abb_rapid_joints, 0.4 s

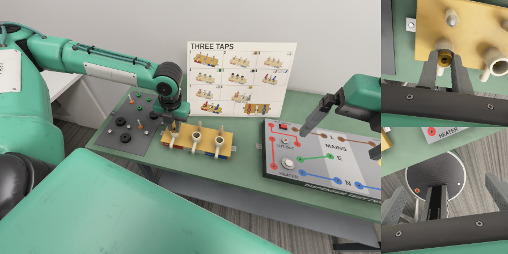R joints 114 45 -84 127 -63 97 -95, 395 -155 288, 0 0 -100, 0 -100 0, 110. L joints 100 59 -107 132 88 -80 83, 420 240 80, -1 0 -100, 18 -98 0, 19. Torso joints 616. Base. Head 25 52. Camera 122 32 546, 55 26 -79, 43 -90 0
T_ROB_R: MoveAbsJ [113.6,45.0,-84.4,127.4,-63.1,97.1,-95.0], vmax, fine, tool0;
T_ROB_R: g_MoveTo 110.0;
T_ROB_L: MoveAbsJ [99.8,58.7,-107.2,132.3,88.0,-80.1,83.4], vmax, fine, tool0;
T_ROB_L: g_MoveTo 19.4;
Set_torso [616.2];
Set_base [0.0,0.0,0.0];
Set_head [25.2,52.0];

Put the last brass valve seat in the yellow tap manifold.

T_ROB_L: MoveAbsJ [99.6,58.7,-107.2,132.2,87.8,-80.0,83.4], vmax, fine, tool0;
T_ROB_L: g_MoveTo 34.4;
Set_base [-0.2,0.0,0.0];
